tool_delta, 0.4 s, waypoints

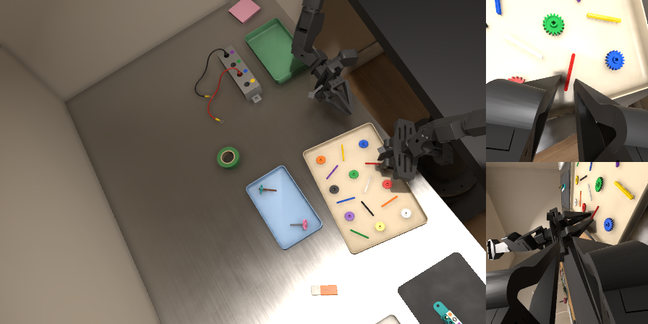R 21 1084 611, 52 22 -82, -31 95 6, 18. L 90 1172 497, -48 88 6, 13 0 99, 18. Camera 1188, -21 89 41, 97 23 0

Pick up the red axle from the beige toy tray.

R500500500500500500500 L500500500500500499482
